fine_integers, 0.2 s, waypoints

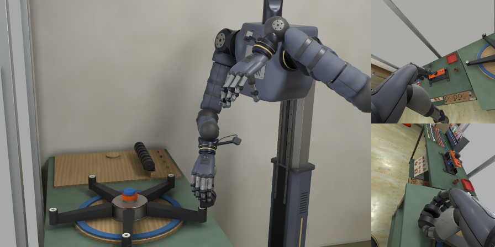R 388 118 129, -5 2 -100, 70 71 -2, 51, tips 16 14 124, 21 81 126, 4 81 125, -13 80 121, -28 75 109. L 440 330 509, 0 0 -100, -100 0 0, 96, tips 15 12 123, 21 -106 124, 4 -106 125, -13 -107 122, -28 -104 102. Base. Camera 1241 1353 796, -50 -82 -27, -86 52 2
38768,11798,12875,-11748,-28535,-7,5132,1557,1425,12387,2114,8059,12550,389,8053,12540,-1332,8001,12139,-2769,7479,10920,43974,32984,50894,22213,-22212,-3,9600,1505,1201,12308,2110,-10566,12423,399,-10620,12530,-1255,-10690,12154,-2815,-10436,10222,0,0,0

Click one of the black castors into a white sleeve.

38784,11809,12886,-11749,-28532,0,6662,1559,634,12372,2112,8752,12533,390,8748,12534,-1331,8590,12164,-2767,8650,10914,43966,32992,50875,22214,-22212,-2,9600,1503,1195,12310,2112,-10563,12425,399,-10616,12531,-1257,-10692,12153,-2816,-10434,10224,13,-1,0
